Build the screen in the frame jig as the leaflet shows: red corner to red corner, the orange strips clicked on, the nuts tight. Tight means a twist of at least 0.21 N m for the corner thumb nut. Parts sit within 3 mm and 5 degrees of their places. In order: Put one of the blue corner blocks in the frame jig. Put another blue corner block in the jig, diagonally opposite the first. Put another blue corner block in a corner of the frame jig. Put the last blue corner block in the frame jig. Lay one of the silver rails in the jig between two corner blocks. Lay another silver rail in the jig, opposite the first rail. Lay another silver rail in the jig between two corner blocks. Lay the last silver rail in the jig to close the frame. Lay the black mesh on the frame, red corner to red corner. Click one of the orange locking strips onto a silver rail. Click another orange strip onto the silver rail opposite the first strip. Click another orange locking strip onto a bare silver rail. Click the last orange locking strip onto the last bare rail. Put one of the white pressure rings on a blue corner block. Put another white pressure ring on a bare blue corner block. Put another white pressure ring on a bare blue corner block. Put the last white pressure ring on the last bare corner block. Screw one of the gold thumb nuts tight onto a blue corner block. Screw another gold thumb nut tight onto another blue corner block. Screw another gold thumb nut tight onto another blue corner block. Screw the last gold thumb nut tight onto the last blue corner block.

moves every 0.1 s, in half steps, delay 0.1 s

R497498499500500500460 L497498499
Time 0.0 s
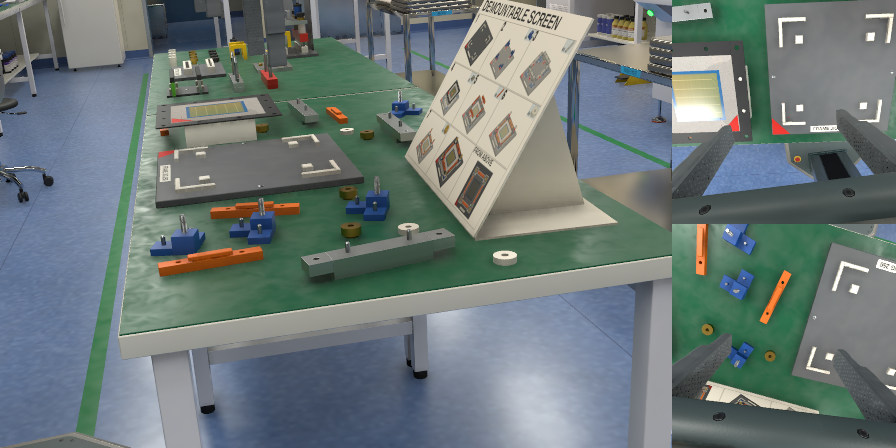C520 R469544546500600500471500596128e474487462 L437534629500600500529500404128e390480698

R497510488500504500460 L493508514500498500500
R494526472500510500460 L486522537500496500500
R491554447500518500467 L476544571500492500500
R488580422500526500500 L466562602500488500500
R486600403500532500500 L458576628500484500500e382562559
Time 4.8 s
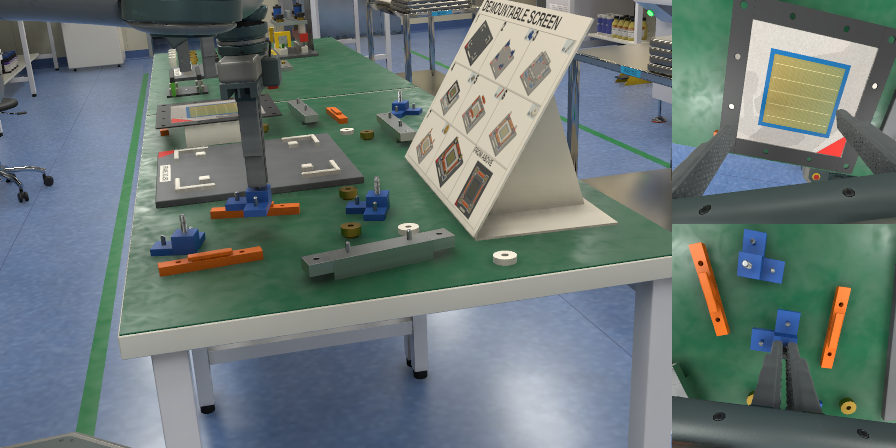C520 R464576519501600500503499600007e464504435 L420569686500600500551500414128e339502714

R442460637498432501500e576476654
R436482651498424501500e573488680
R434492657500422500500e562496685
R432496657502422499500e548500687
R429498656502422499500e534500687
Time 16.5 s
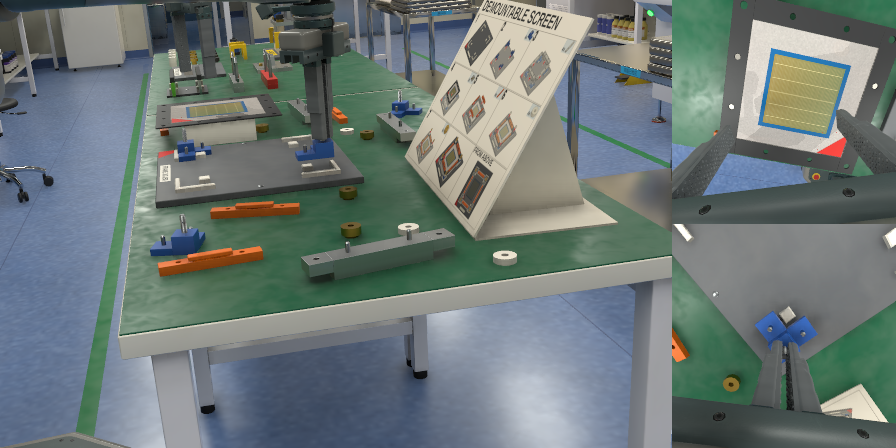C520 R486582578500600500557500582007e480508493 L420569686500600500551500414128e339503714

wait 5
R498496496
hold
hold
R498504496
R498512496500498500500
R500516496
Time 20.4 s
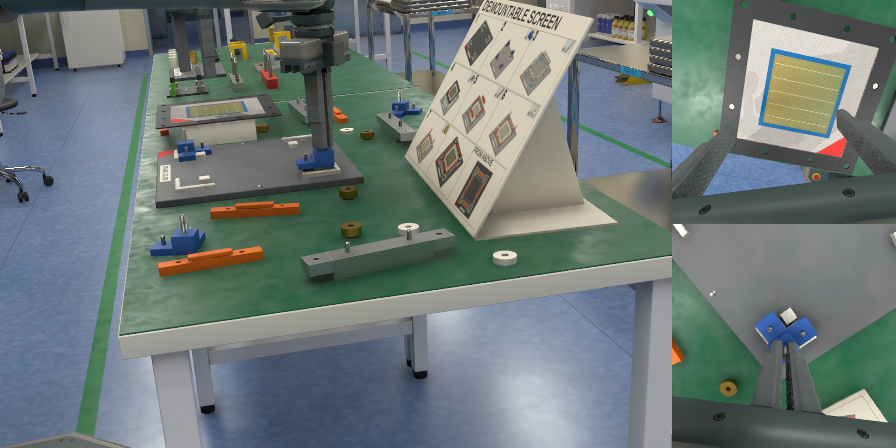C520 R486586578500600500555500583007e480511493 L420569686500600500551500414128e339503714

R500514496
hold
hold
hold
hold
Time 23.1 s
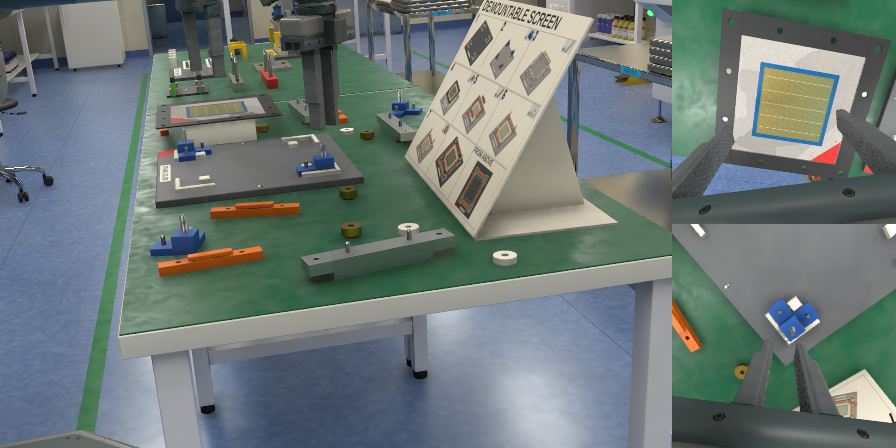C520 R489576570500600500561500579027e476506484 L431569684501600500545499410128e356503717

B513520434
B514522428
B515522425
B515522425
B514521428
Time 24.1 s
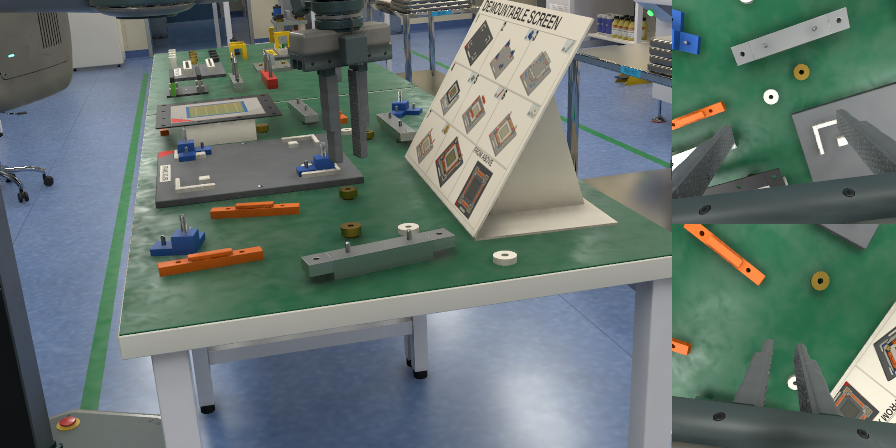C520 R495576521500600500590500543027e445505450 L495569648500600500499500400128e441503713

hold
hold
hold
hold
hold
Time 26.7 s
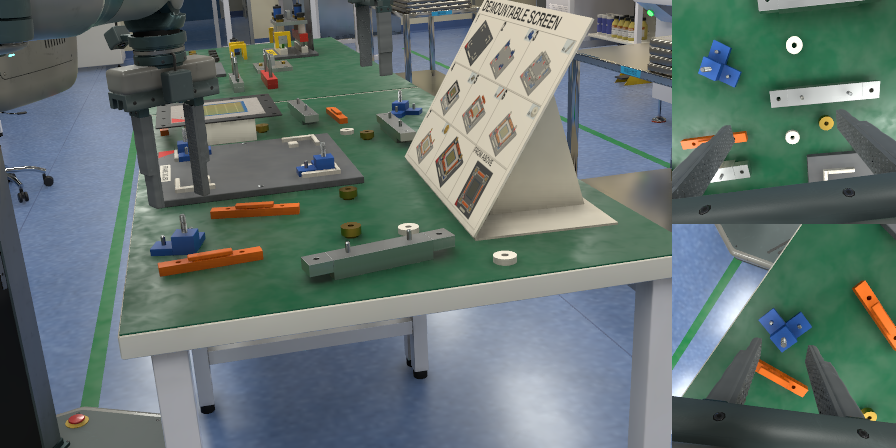C520 R440582503500600500577500564056e419509421 L512569662500600500523500403128e443503712

R499556498
R499556498500498500500
R499540498
hold
R497506499
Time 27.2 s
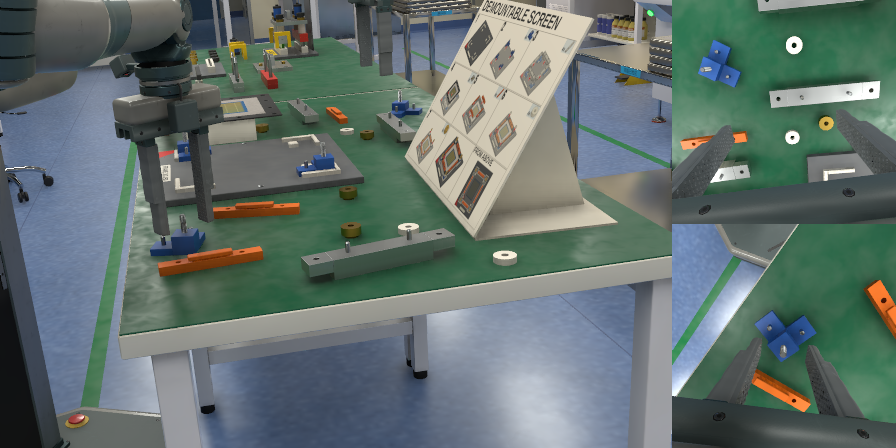C520 R441591503500600500576500565056e419515422 L512569662500600500523500403128e443503712

hold
hold
R497498499500500500460
R497498499500500500460
R497498499500500500462
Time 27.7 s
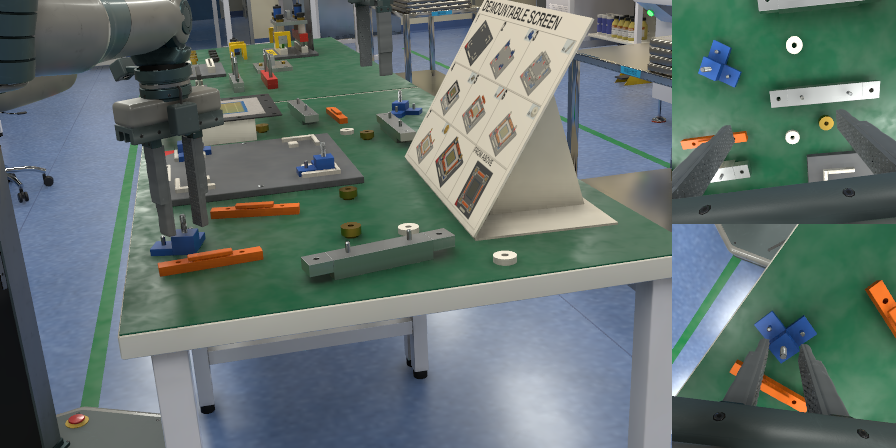C520 R440591503500600500576500565022e418516422 L512569662500600500523500403128e443503712

hold
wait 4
R499476498
R498448501
R497408508500504500500
R495384522500514500500e526424514
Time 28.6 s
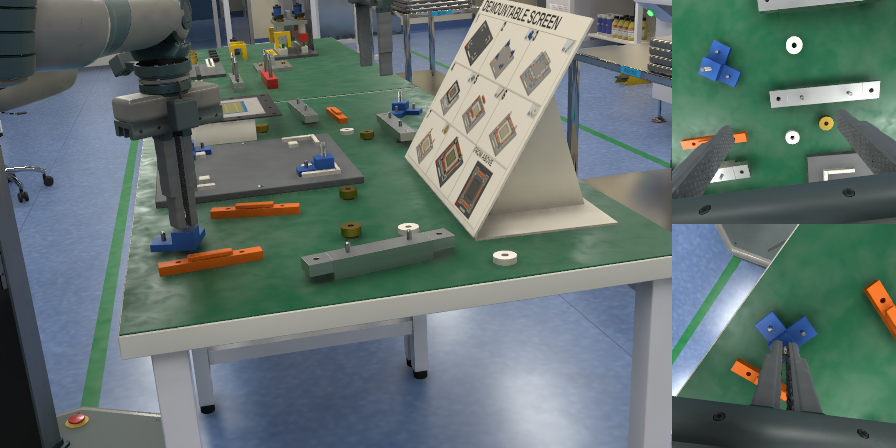C520 R441587503500600500576500565007e419512422 L512569662500600500523500403128e443503712

R488392561500536500500e558426548
R484418598500558500500e589440582
R480454633500576500500e616460620
R477478650501586502500
R476492657501592502500
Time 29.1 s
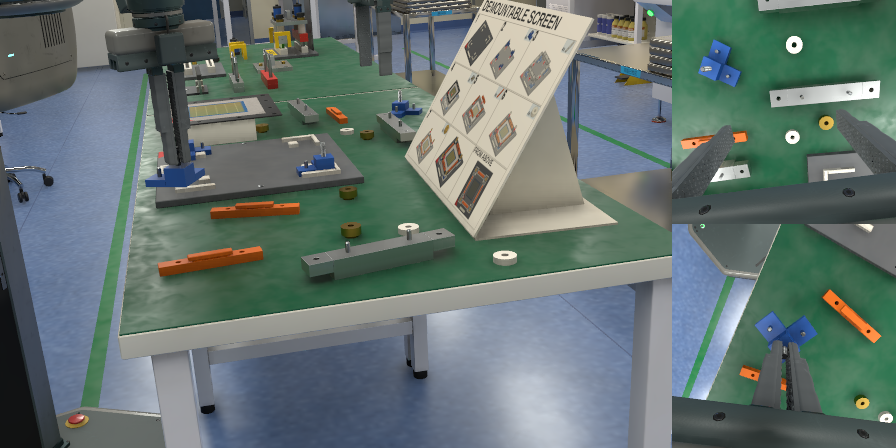C520 R439570519500600499593500537007e436500439 L512569662500600500523500403128e443504712

R474496658503594501500
R474498658502594499500
R473500656502594499500
R476506648502588499500
R478518632502578499500
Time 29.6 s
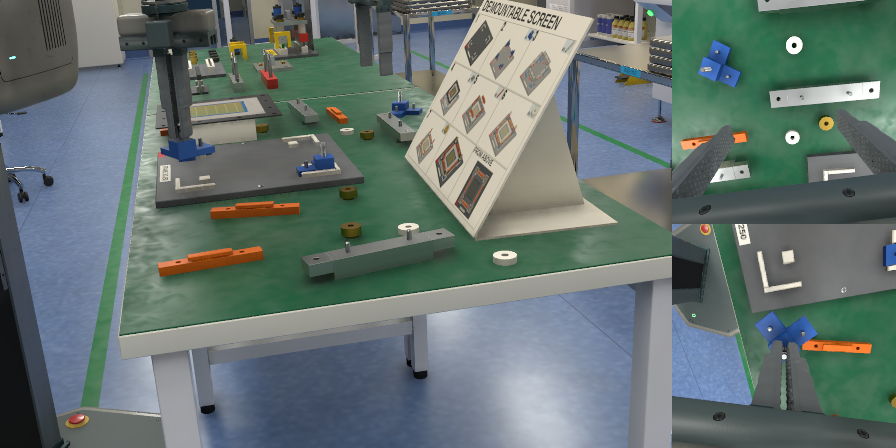C520 R434570551499600499597501474007e455499473 L512569662500600500523500403128e443504712

R482538599502560499500
R487556563502540499500
R493562532
R494560511
R497540504
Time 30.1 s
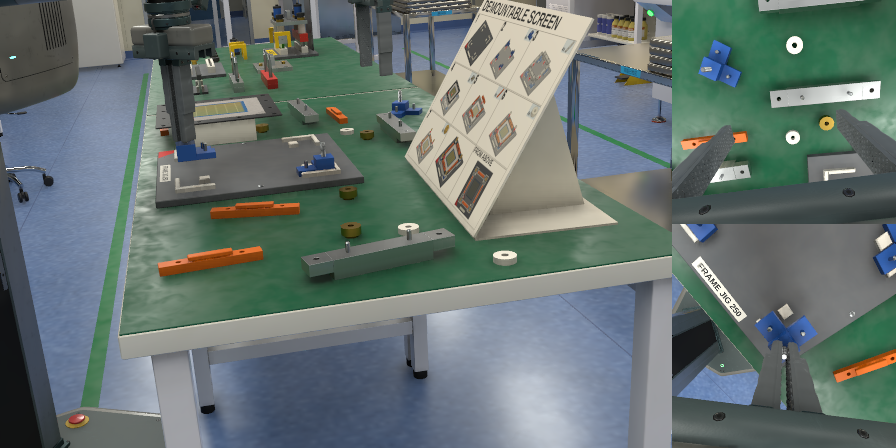C520 R432577567499600500583500444007e459505487 L512569662500600500523500403128e443504712

hold
hold
hold
hold
hold
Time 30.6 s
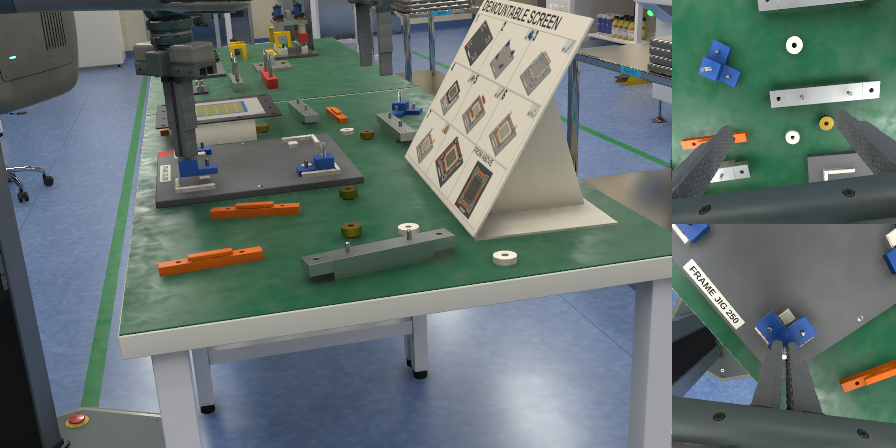C520 R432583568500600500582501443007e459509488 L512569662500600500523500403128e443504712

R496506497
R496512495
R494516496
R496516497
R496516497499500498500
R497514499
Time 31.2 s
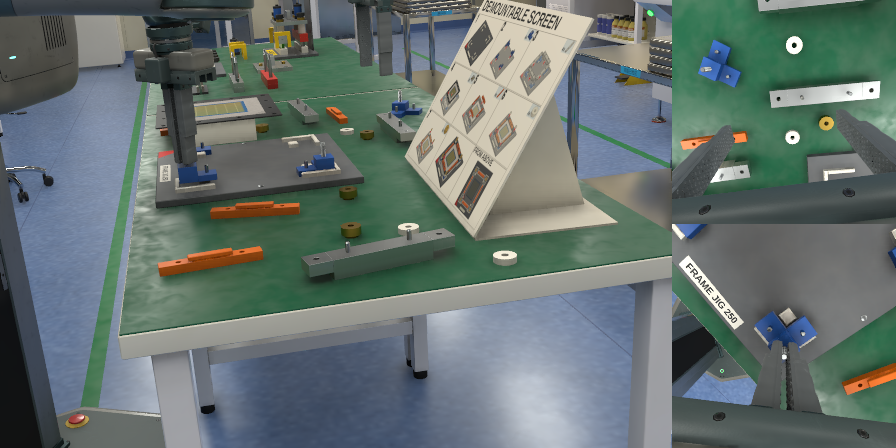C520 R431585568499600500582501443007e459511488 L512569662500600500523500403128e443504712

R496514497
R496512497
R496510497
hold
hold
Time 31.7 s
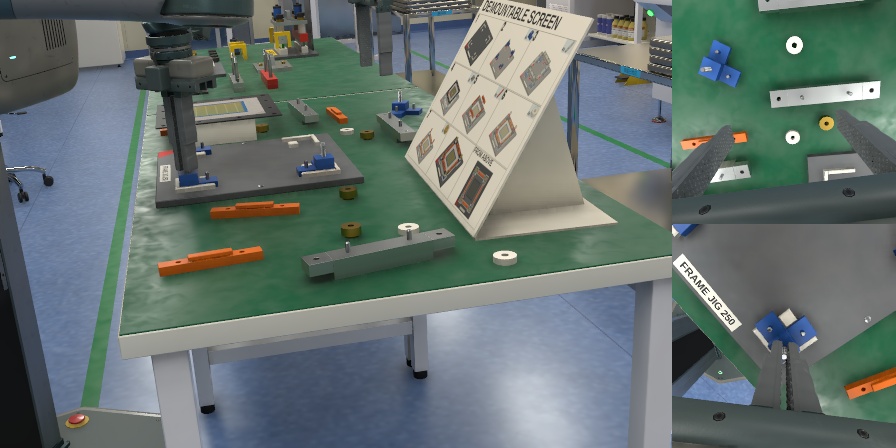C520 R431588568500600500582500443007e459513488 L512569662500600500523500403128e443504712

hold
R496500497500500500520
hold
hold
hold
R499484498e500484500 L502498508500492500460
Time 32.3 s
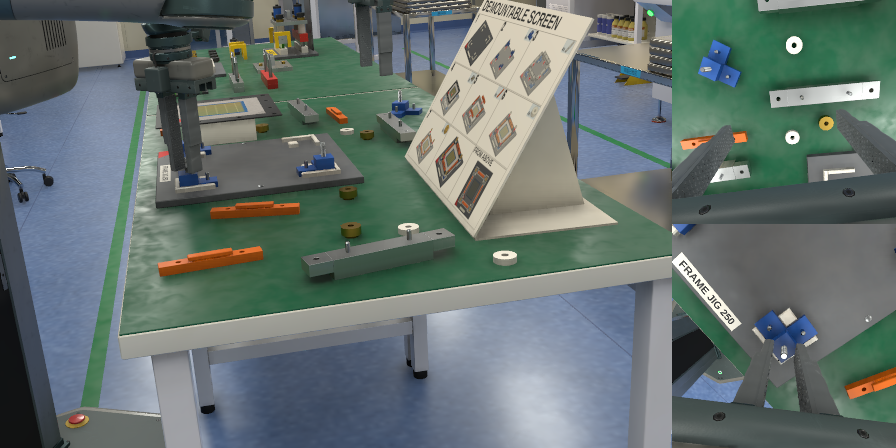C520 R431588567500600500582500443027e459513488 L512569662500600500523500403128e443504712

R499460498e501464502 L509502524500478500460
R500438476 L518508549500456500460
R502430437 L528516575500434500467
R505438392 L538520595500416500500
R507458358 L544522605502406499500
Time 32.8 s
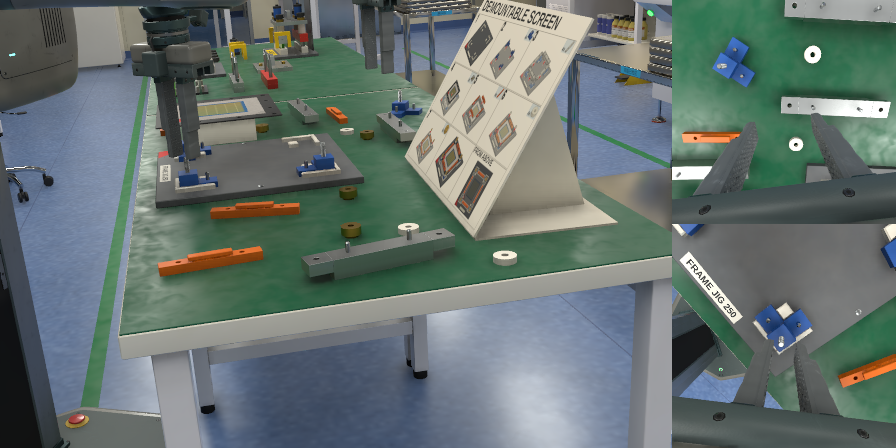C520 R432579562500600500582500443027e457504479 L516571670499600500547500412055e442504713

R506476338 L546524609502402499500
R505486330 L544526610502404499500
R506488327e393486318 L537530593502420499500
R506490327e376486319 L523540564502444499500e513508494
R506490327e361486333 L512538534e511506495
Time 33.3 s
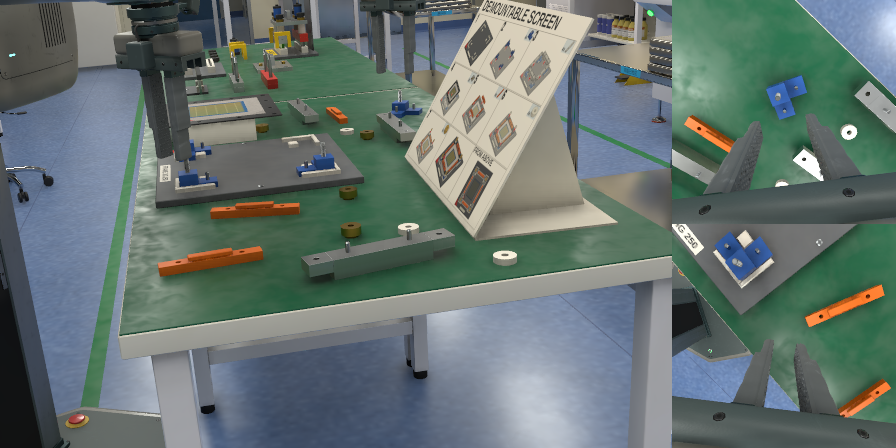C520 R434575530500600501582500443027e439501442 L525577691499600499590501456055e443506712

R506490327e347494342 L504526514e507502497
R506490327e334494357 L502510504501496497500
R506490327e329496374 Le504498500
R506490327e328498395
R504490328e329498412
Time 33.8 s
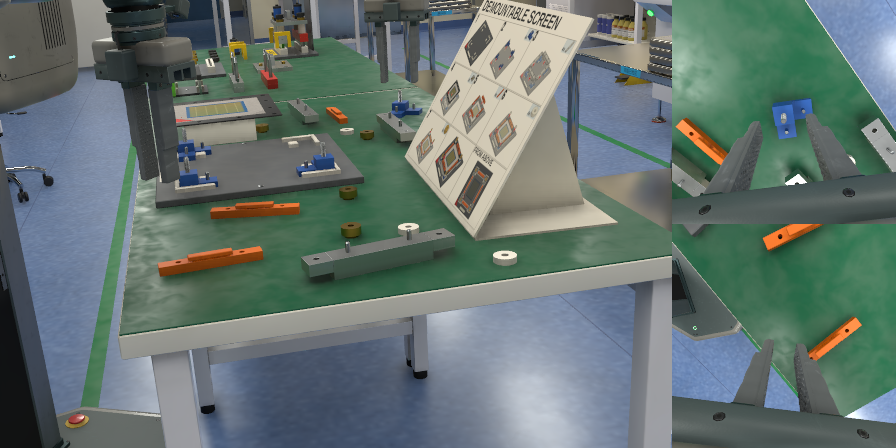C520 R436573496500600501582500443027e406500413 L526582694500600500593500464055e443506712

R503490326
R503490326
R505488326
R505488326
R504488328
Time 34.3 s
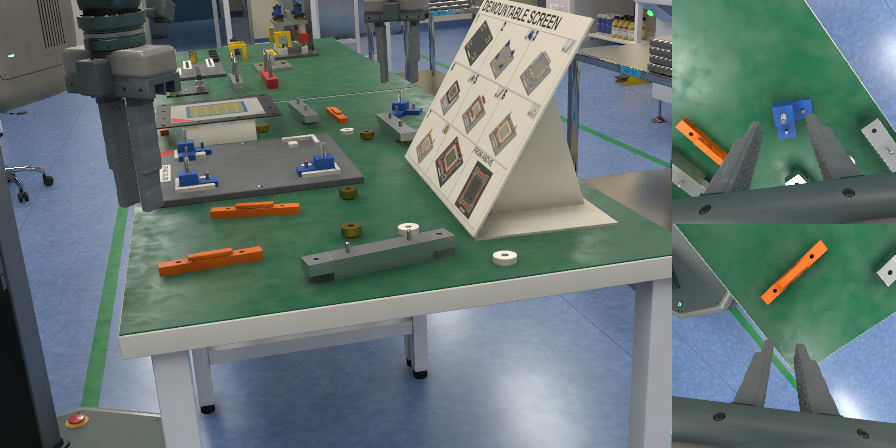C520 R437571465500600501582501443027e379501402 L526582694500600500593500464055e443506712

R504490333e408502488
R503490351e429496494
R502492382
R502494420
R502496457
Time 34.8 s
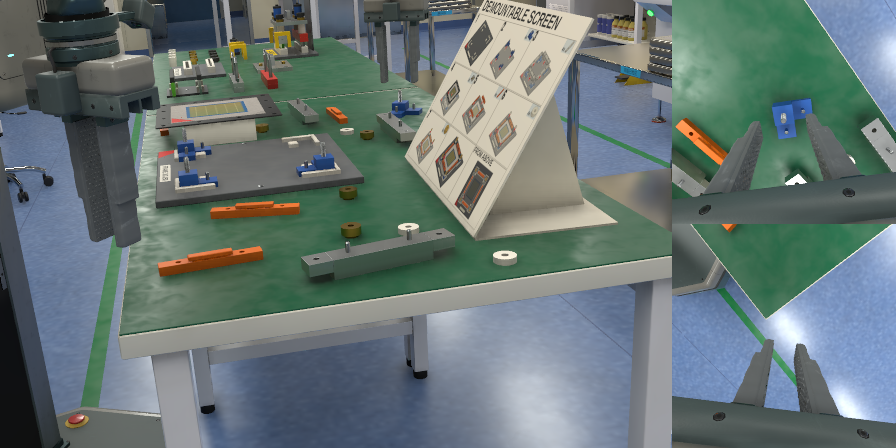C520 R438569432500600501582501443027e358501399 L526582694500600500593500464055e443506712

hold
R499498494
hold
hold
hold
hold
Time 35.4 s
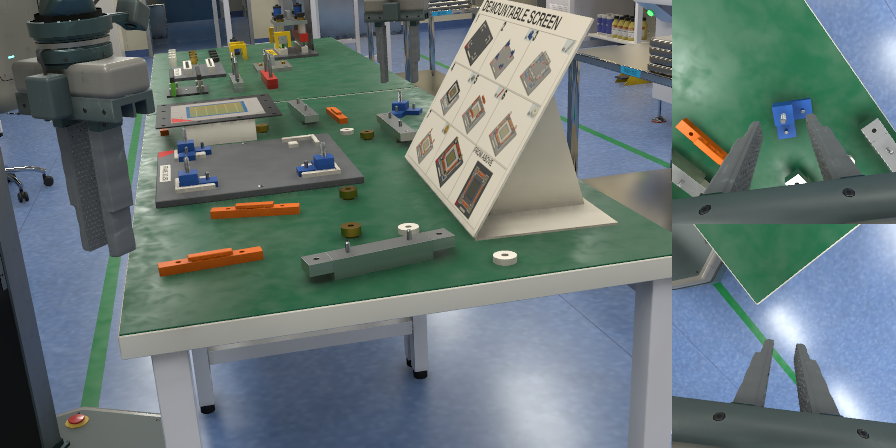C520 R438569428500600500582500443027e358501399 L526582694500600500593500464055e443506712

R498500501
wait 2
L497518499
L496538500
R498498501 L496554502
L498554501
L498538501
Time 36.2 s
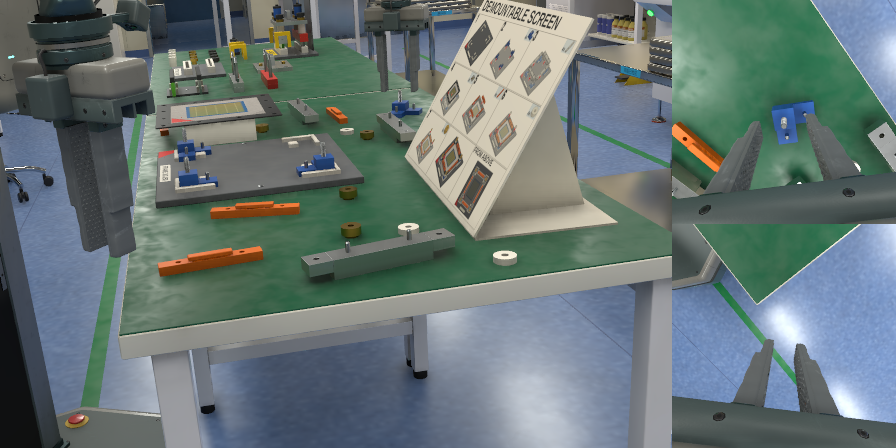C520 R438569428500600500582500443027e358501399 L526589694500600500593500464055e444508712

hold
hold
hold
hold
L498498501500498500460
L498498501500498500460
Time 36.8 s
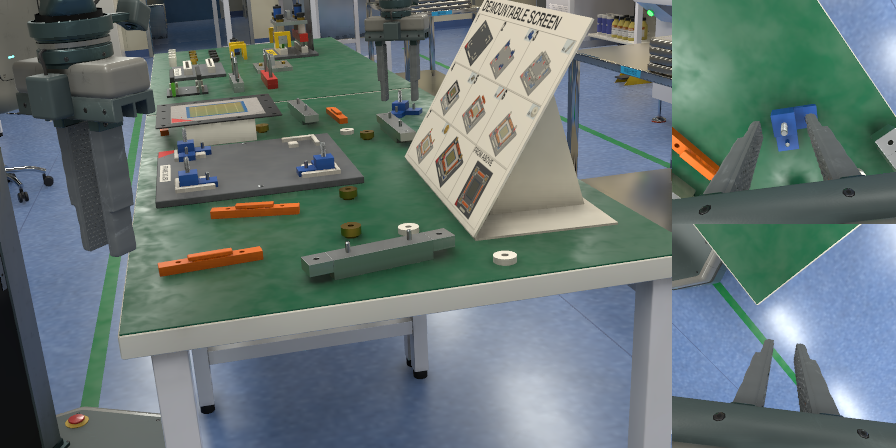C520 R438569428500600500582500443027e358501399 L526591694500600500593500464055e444509711

L498498501500500500460
L497498499500500500485
hold
hold
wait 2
L498472501
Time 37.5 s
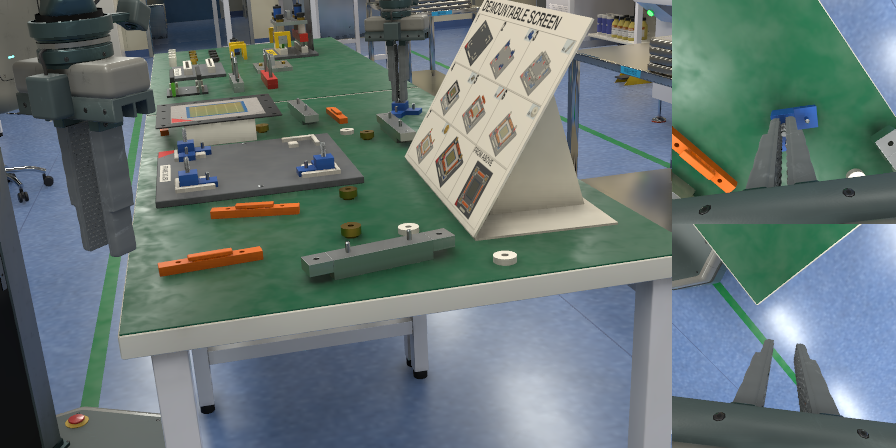C520 R438569428500600500582500443027e358501399 L526591694500600500594500465006e444509711

L497444499
L494404492500504500500
L482380480500510500500
L456388448500524500500
L433416417500538500500
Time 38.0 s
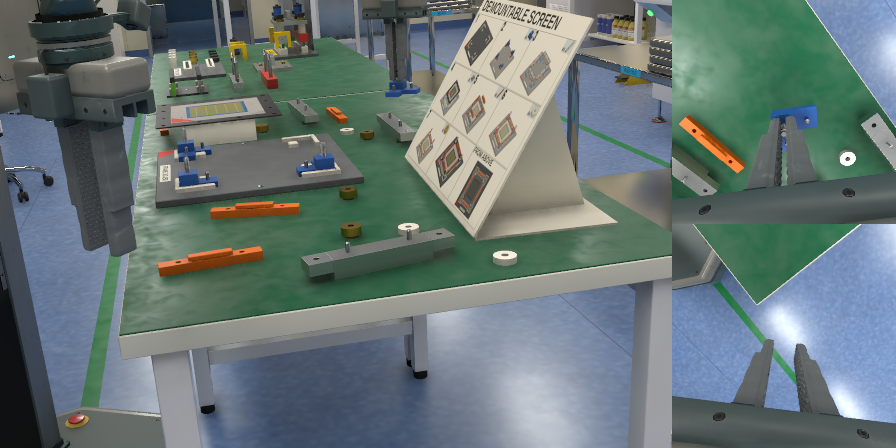C520 R438569429500600500582500443027e358501399 L524575691500600500592500460006e441505713

L410452392500550500500
L400476379501558502500e472494515
L394490373499560503500e480494509
L394496371499562503500e491496504
L391500370499562503500e500498500
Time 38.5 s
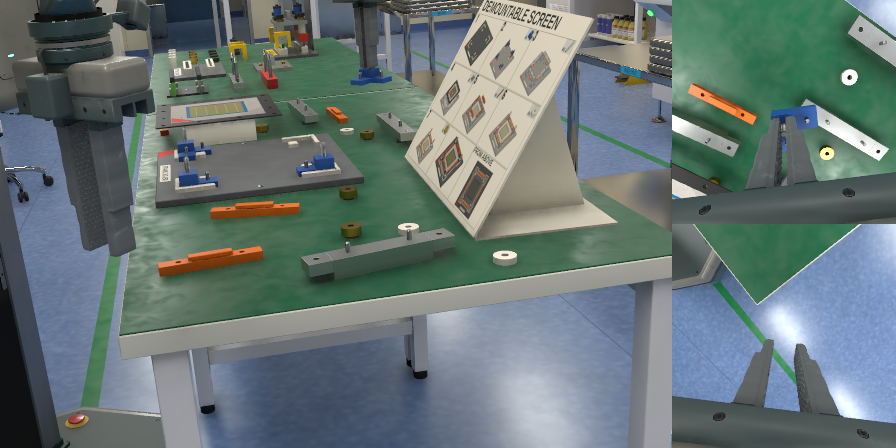C520 R438569428500600500582500443027e358501399 L505569668501600501571500429006e435504717

L391500370499562503500e511500495
L391500370497562504500e523498487
L394502371497562504500e535498479
L400510379497558504500e544498475
L410522392499552503500
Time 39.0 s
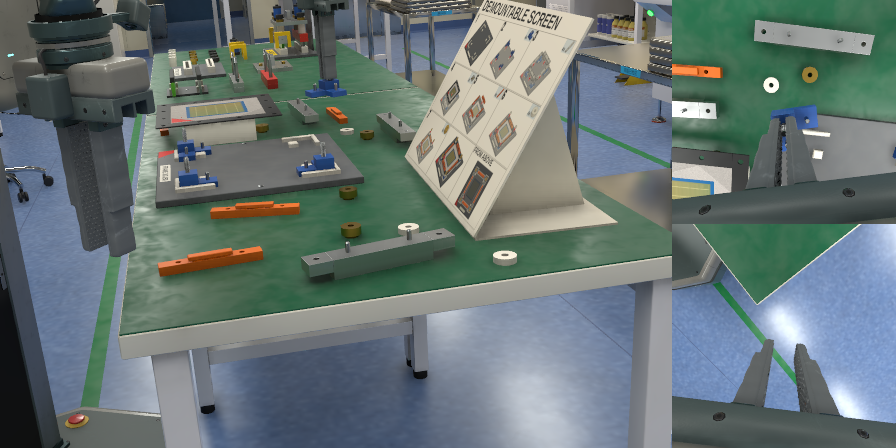C520 R438569428500600500582500443027e358501399 L485569643501600501536500407006e439503714

L429542418499538503500
L452560445499526503500
L473566471
L486562489498506501500
L494542496
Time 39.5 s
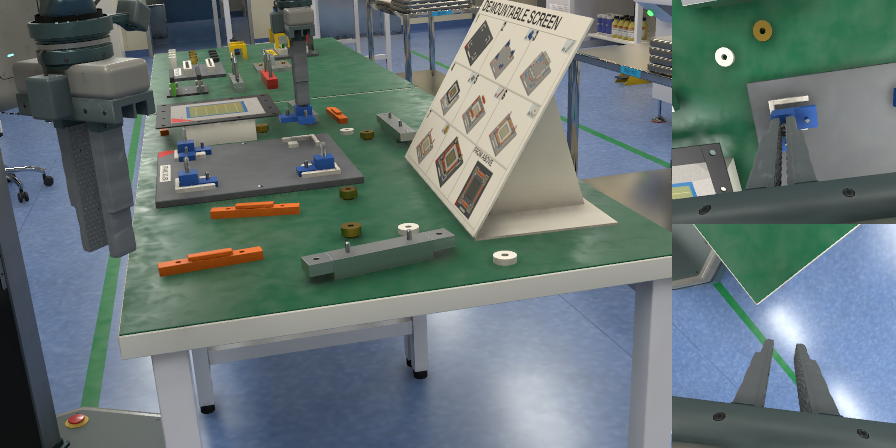C520 R438569428500600500582500443027e358501399 L476580632499600501518501402006e445506710

hold
hold
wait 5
L499498503
hold
hold
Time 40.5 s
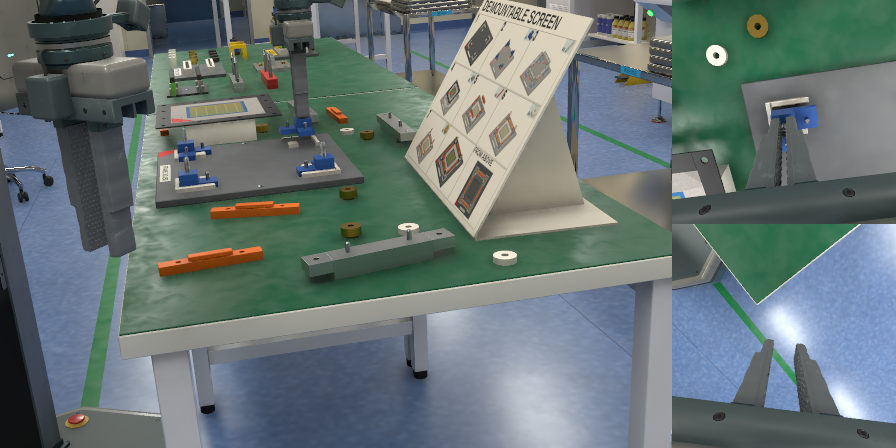C520 R438569428500600500582500443027e358501399 L476583632500600500518500402006e445507710

hold
L498506501
L498512501
L496516502
L496516502
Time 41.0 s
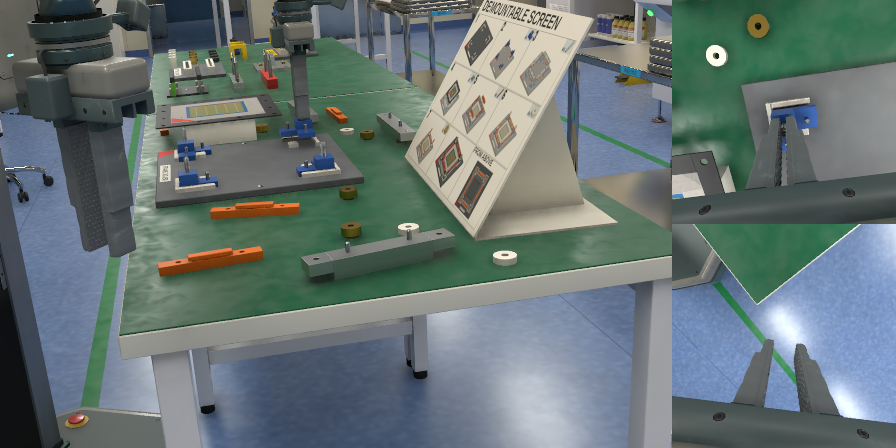C520 R438569428500600500582500443027e358501399 L476585632500600500518500402006e445508710

L496516502
L498516501
L501514502
L501512502
L499508503
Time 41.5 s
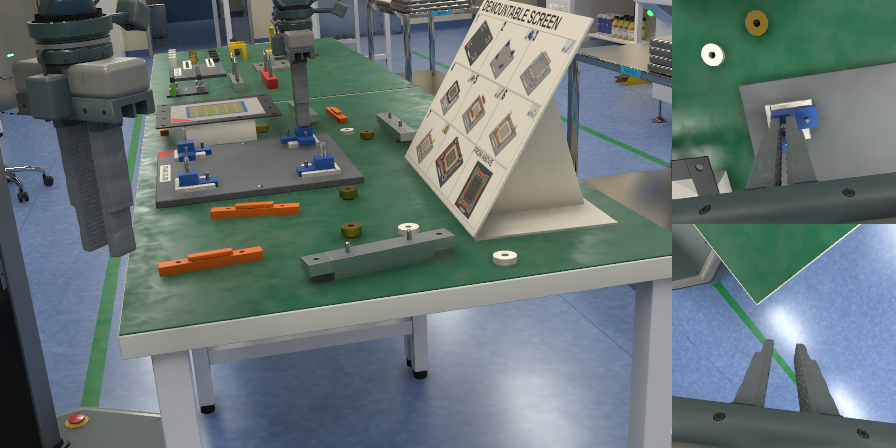C520 R438569428500600500582500443027e358501399 L476588632499600500518500402006e445509710

hold
hold
hold
L499500503499500498520
hold
L498500501
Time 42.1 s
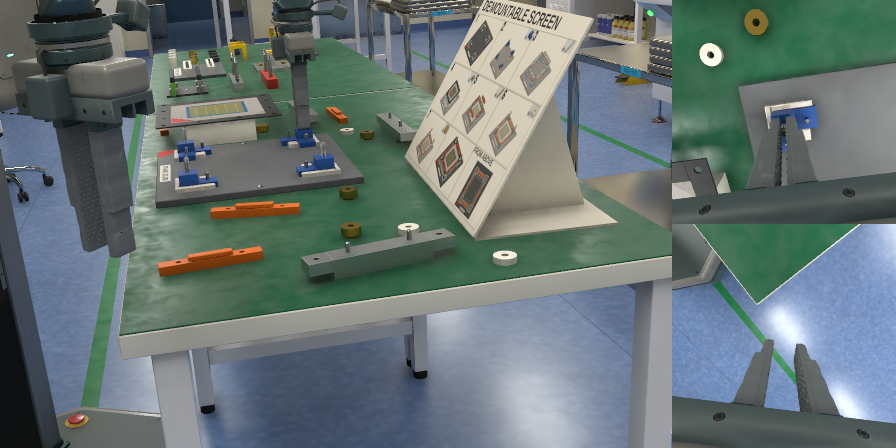C520 R438569428500600500582500443027e358501399 L476589632500600500518500402018e445509711

hold
L499486498
L500462500
L511440504500486500517
L532430512500464500500
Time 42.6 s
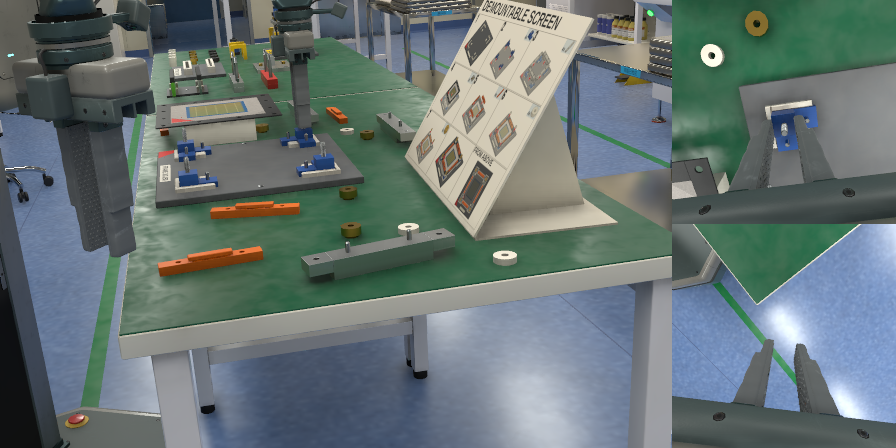C520 R438569428500600500582500443027e358501399 L476586632500600500518500402026e444508711

L557438518501438502500
L579460523500418500500e519482489
L590480527500406500500
L595494529500402500500
L596498530500400500500
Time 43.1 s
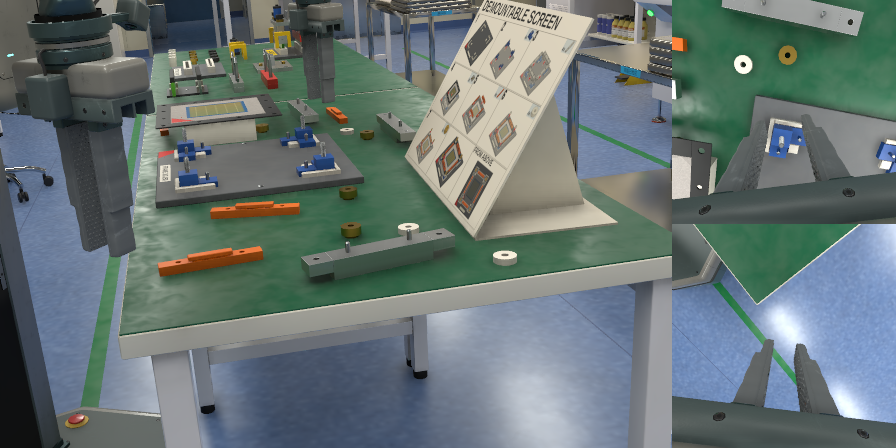C520 R438569428500600500582500443027e358501399 L489577636500600500561500421043e447505709

L596498530502400499500
L595498529502400499500
L597498528501400497500
L594506527501402497500
L588518528501408497500e534502473
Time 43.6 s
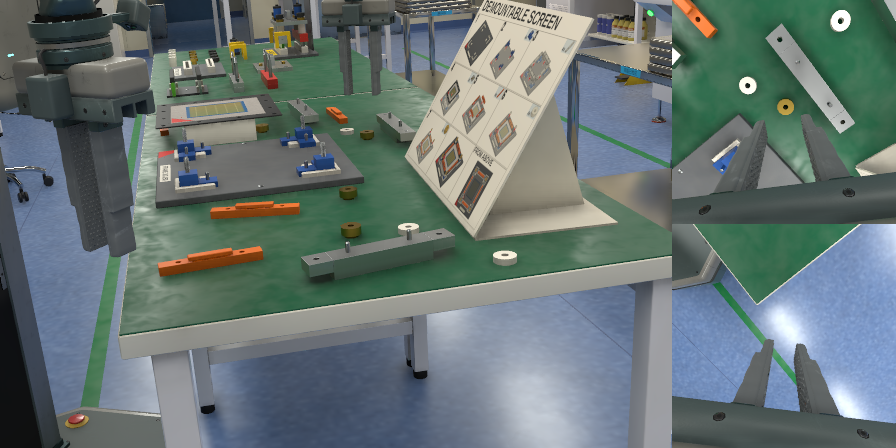C520 R438569428500600500582500443027e358501399 L508577641499600500598501479043e453506705

L568532523501428497500
L543544516501454497500
L519542507
L505530502
hold
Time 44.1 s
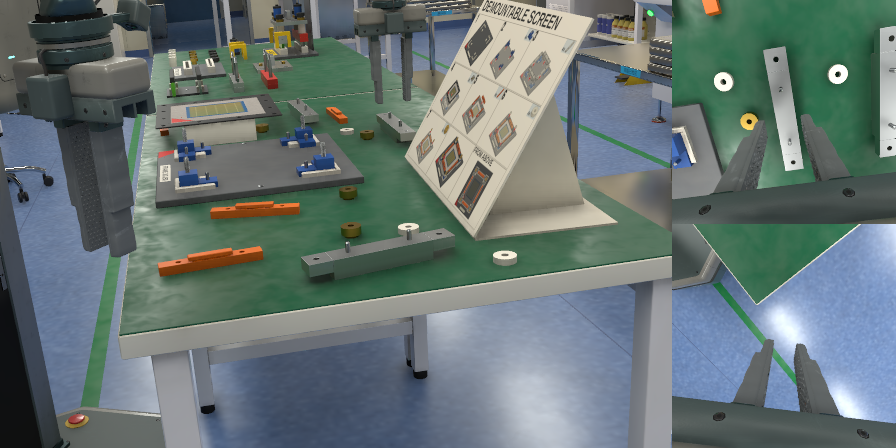C520 R438569428500600500582500443027e358501399 L519584645499600500598500518043e457508702

hold
hold
hold
L498522501
L498544501
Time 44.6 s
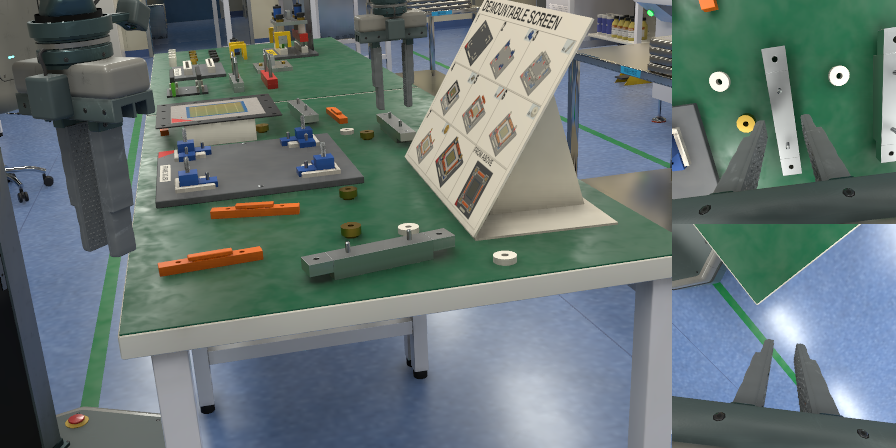C520 R438569428500600500582500443027e358501399 L520585645500600500598500518043e457508702

L499562503
L499562503
L498544501
hold
hold
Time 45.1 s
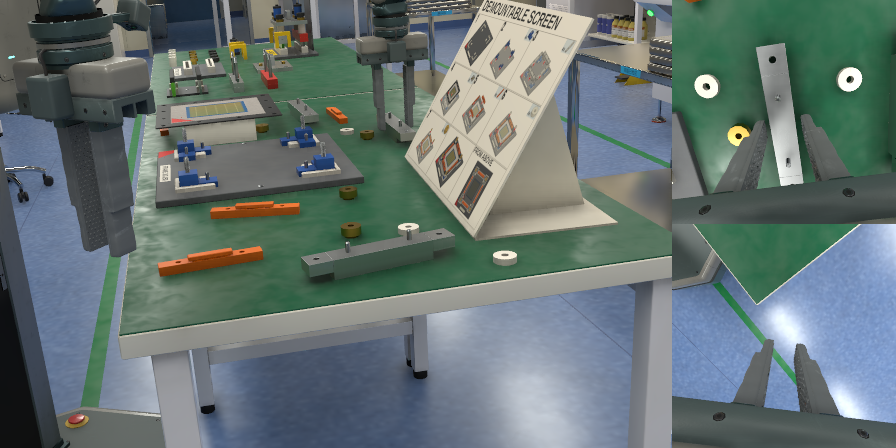C520 R438569428500600500582500443027e358501399 L520596645500600500598500518043e457511701

hold
hold
L498498501500500500460
L498498501500500500460
L498498501500500500462
hold
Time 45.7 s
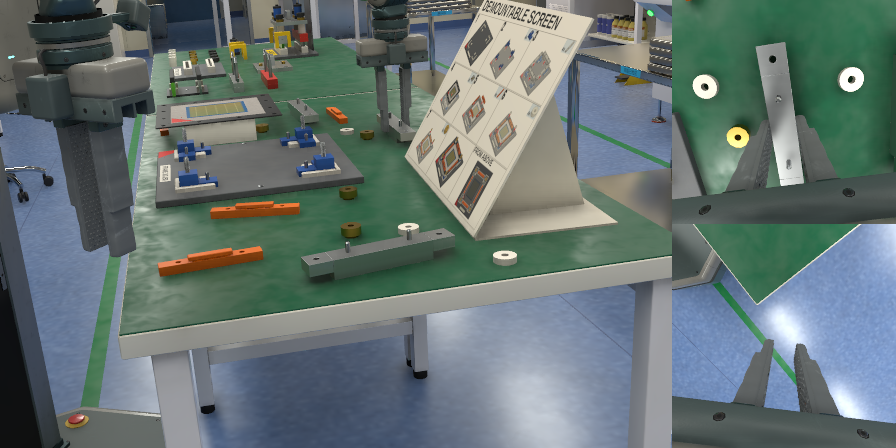C520 R438569428500600500582500443027e358501399 L520596645500600500598500518029e457512701

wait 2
L498474501
L497444499
L492404493
L480380481
L452390454503500501500e505462497
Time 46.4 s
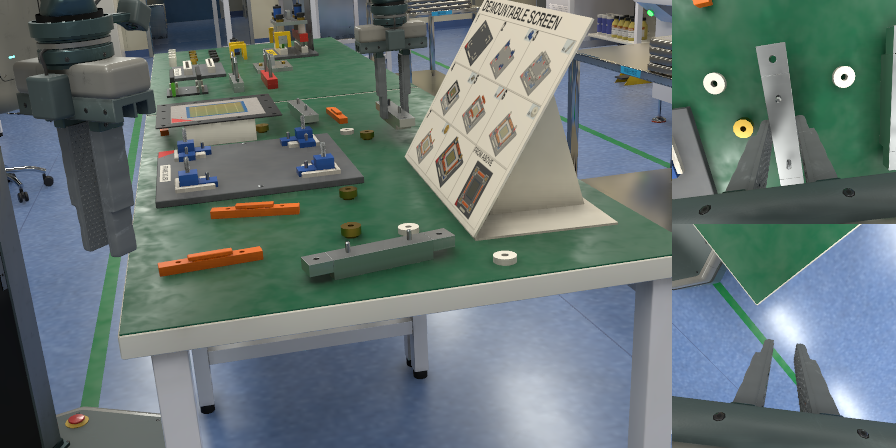C520 R438569428500600500582500443027e358501399 L519585644500600500598500518029e456508702

L423416425505500502500e515468489
L400452403e525480477
R498500501 L389478390506500504500e535492466
L383492387506500504500e546498457
L382498385506500504500e555500443
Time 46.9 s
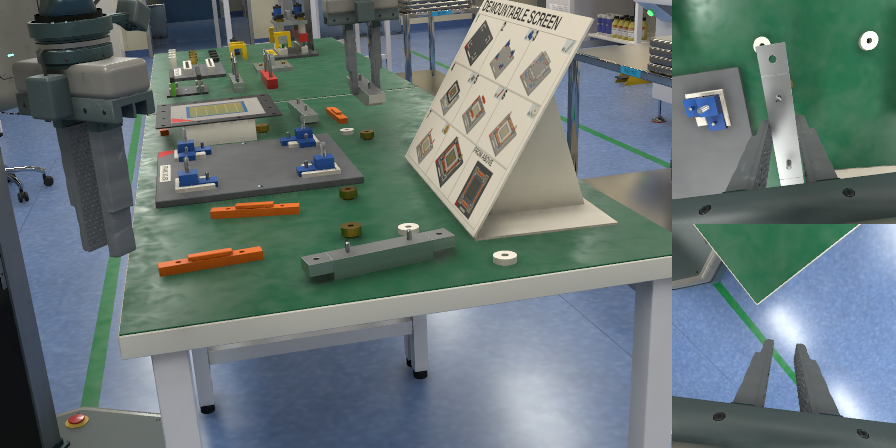C520 R438569428500600500582500443027e358501399 L503574628500600504598499518029e459504700

L384504388505500502500e562502434
L392512396505500502500e563504427
L414532419
L441552444504500503500
L467562471
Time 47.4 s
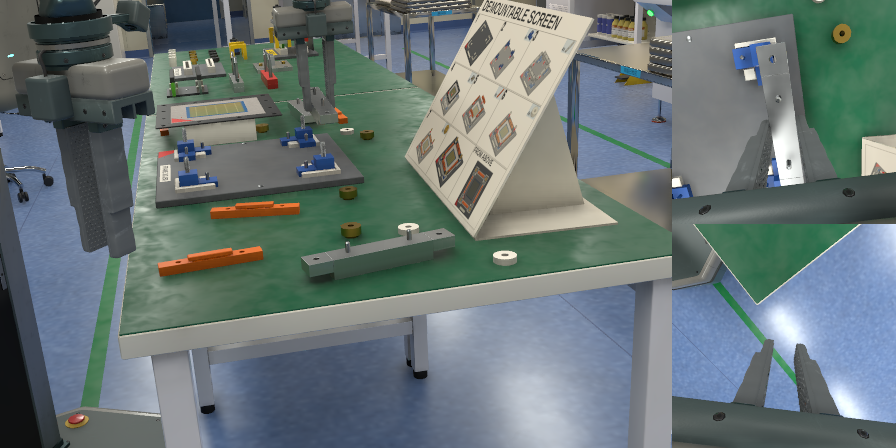C520 R438569428500600500582500443027e358501399 L482578607499600508598499518029e471506686

L483560488
L492542497
hold
hold
hold
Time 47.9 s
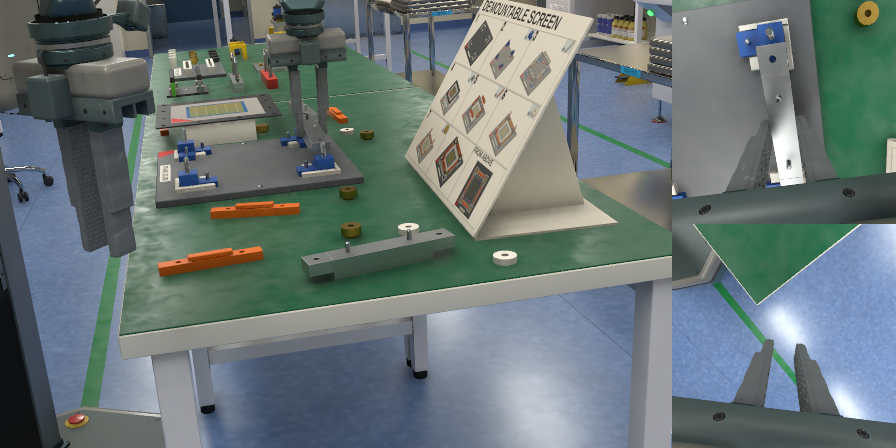C520 R438569428500600500582500443027e358501399 L480586605498600509598500518029e472510684

hold
L500504500
L499508498497500499500
L499512498
L499512498
L498514496500500500500
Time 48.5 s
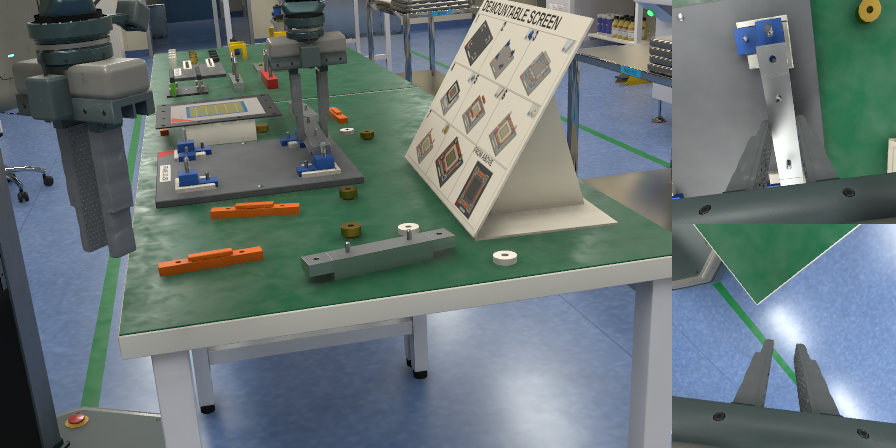C520 R438569428500600500582500443027e358501399 L481588605499600508598500518029e472511684

L498514496500500500500
L499514498497500499500
L499512498493500499500
L498512501490500498500
L498512501490500498500
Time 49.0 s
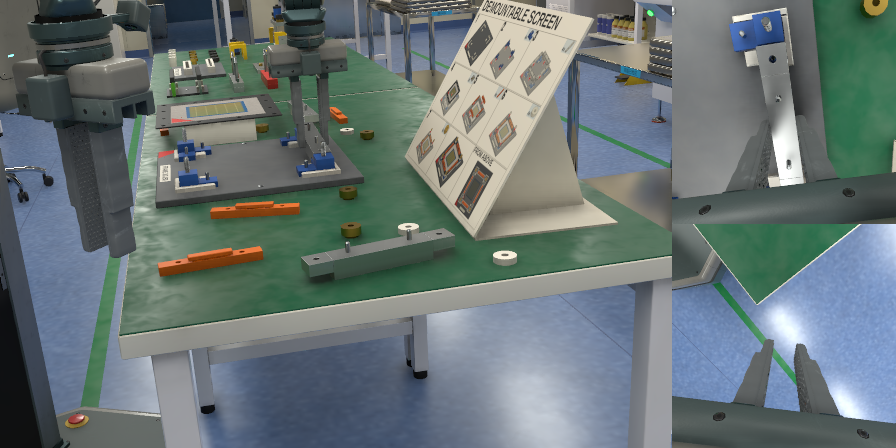C520 R438569428500600500582500443027e358501399 L481591605499600505598500518029e471513685

L499512503490500498500
L499510503492500497500
hold
L497502504497500499500
hold
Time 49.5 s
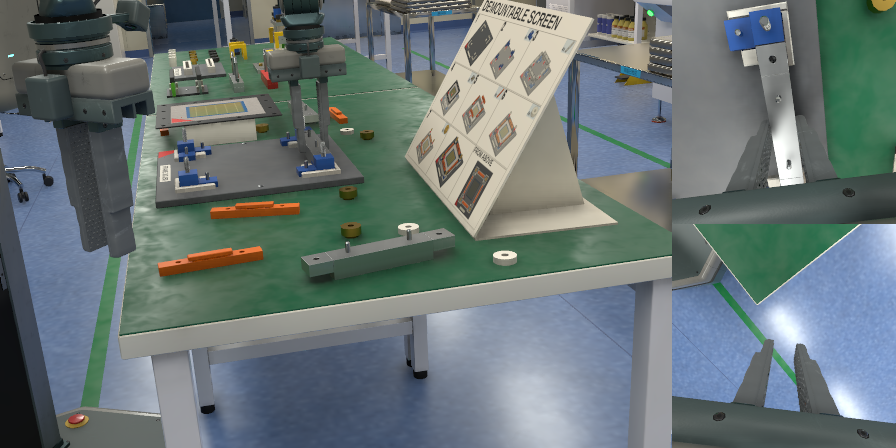C520 R438569428500600500582500443027e358501399 L481593605500600500598500518029e469514688

hold
hold
L498500501500500500520
hold
hold
hold
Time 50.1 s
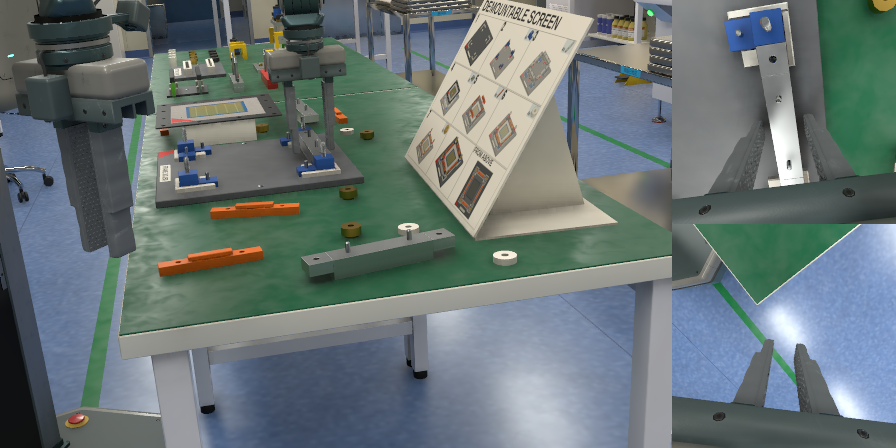C520 R438569428500600500582500443027e358501399 L480593605500600500598500518049e469514688

L498484501
L498458501
L511428510500500500509e497462508
L536402525e491444518
L569408545
L604436566
